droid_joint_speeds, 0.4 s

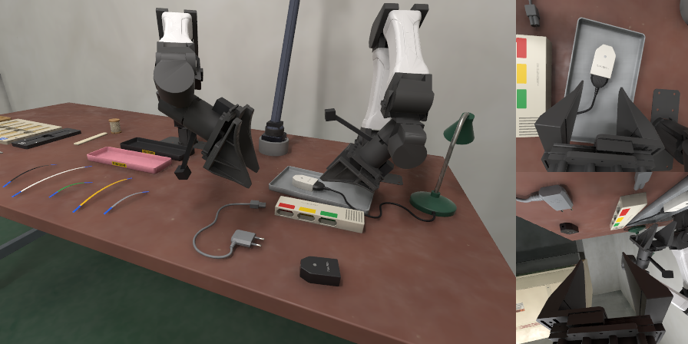R joints 34 36 74 33 36 -47, 432 89 913, -15 87 -47, -99 -17 -1, 66. L joints -12 -11 142 60 59 69, 223 210 856, -5 -53 -84, -100 9 0, 60. Camera 869 266 1135, -85 -31 -42, -36 93 4

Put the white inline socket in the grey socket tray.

[0.00, 0.00, 0.00, 0.00, 0.00, 0.00, 0.12, -0.21, -0.16, -0.55, 0.82, 0.04, -0.24, 0.20]
